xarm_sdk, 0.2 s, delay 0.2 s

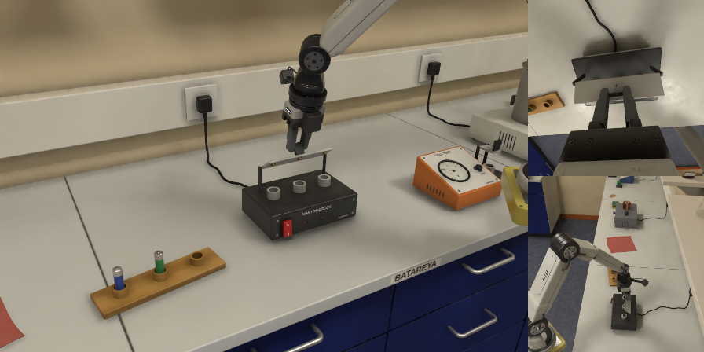R 562 -68 1016, 17 -17 -97, -71 -70 0, 20. Camera 374 803 1387, 25 -86 -45, -96 -28 1
arm.set_servo_cartesian([561.8, -67.6, 1016.5, -179.9, -13.9, -45.4])
arm.set_gripper_position(249)

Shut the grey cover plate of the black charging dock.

arm.set_servo_cartesian([546.1, -50.8, 1000.7, -180.1, -17.4, -45.3])
arm.set_gripper_position(232)
